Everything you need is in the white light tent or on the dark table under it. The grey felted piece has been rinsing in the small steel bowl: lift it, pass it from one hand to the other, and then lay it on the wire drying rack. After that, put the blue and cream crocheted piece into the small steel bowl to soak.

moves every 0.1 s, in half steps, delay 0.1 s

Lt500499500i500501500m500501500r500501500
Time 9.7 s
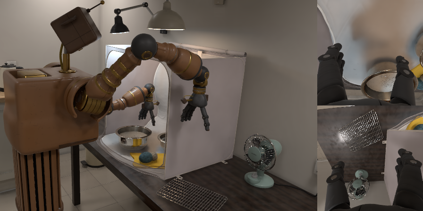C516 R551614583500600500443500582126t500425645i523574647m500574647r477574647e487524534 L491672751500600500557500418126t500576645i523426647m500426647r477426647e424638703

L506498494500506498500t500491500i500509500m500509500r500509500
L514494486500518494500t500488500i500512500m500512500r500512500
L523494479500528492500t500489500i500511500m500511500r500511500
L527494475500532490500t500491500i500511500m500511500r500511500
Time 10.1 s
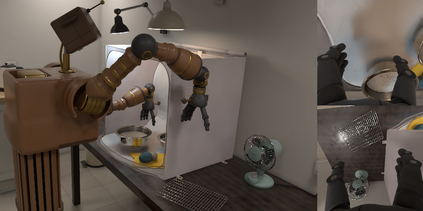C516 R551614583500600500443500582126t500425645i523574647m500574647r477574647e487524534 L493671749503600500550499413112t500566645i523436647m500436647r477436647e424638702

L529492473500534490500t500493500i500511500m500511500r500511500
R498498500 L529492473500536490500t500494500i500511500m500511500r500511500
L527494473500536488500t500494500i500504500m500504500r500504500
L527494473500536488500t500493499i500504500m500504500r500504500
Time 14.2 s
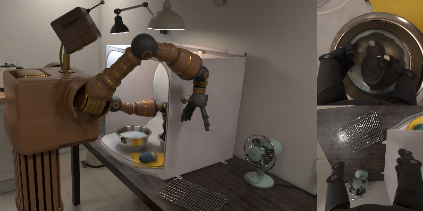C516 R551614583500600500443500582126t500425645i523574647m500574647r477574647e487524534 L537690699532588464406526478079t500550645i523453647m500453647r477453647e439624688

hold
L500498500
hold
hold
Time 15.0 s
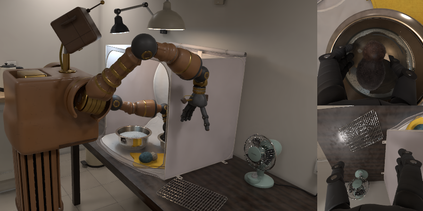C516 R551614583500600500443500582126t500425645i523574647m500574647r477574647e487524534 L537691699532588464406526478079t500550645i523453647m500453647r477453647e439624688

Lt500488500i500511500m500511500r500511500
Li500511500m500511500r500511500
Lt500492500i500512500m500512500r500512500
Lt500489500i500512500m500512500r500512500
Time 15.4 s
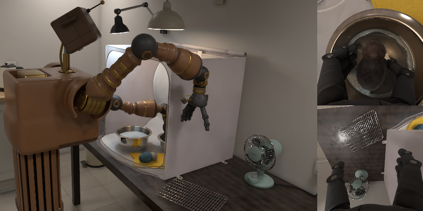C516 R551614583500600500443500582126t500425645i523574647m500574647r477574647e487524534 L537691699532588464406526478061t500540645i523462647m500462647r477462647e439624688

Lt500488500i500512500m500512500r500512500
Lt500488500i500506500m500506500r500506500
Lt500493499i500506499m500506499r500506499
Lt500498499i500502499m500501499r500502499
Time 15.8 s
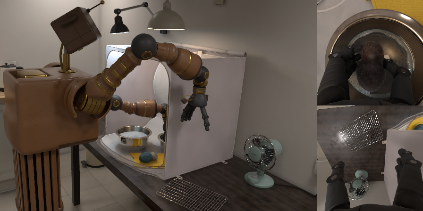C516 R551614583500600500443500582126t500425645i523574647m500574647r477574647e487524534 L537691699532588464406526478038t500530646i523474647m500474647r477473647e439624688

Lt500493498i500505499m500505499r500505499
Lt500488497i500506499m500506499r500507499
Lt500484495i500508498m500508498r500509498
Lt500486496
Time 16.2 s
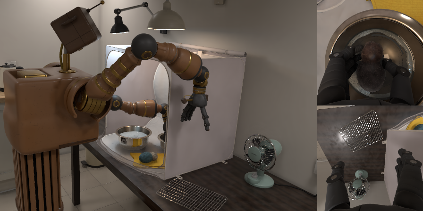C516 R551614583500600500443500582126t500425645i523574647m500574647r477574647e487524534 L537691699532588464406526478033t500528645i523476647m500477646r477475647e439624688

Li500507498m500507498r500507498
Lm500506499
Lr500506499
Lt500493498i500504499r500505499
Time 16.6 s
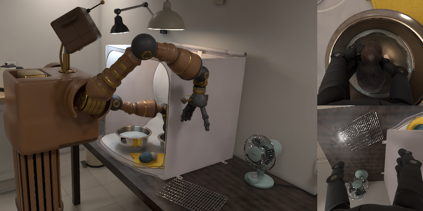C516 R551614583500600500443500582126t500425645i523574647m500574647r477574647e487524534 L537691699532588464406526478023t500521643i523480646m500480646r477479646e439624688

L500486500t500495499i500503500m500503500
L498464500t500496500r500503500
L496446502t500497500i500502500m500502500
L496438504t500497500r500502500
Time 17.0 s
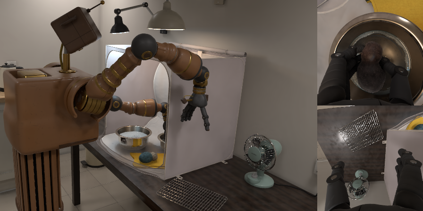C516 R551614583500600500443500582126t500425645i523574647m500574647r477574647e487524534 L536686699532588464406526478025t500523644i523480646m500480646r477479647e438627687

L494436504t500497500m500502500
L494436506t500498500i500502500
L492440508i500501500m500501499
L490444510
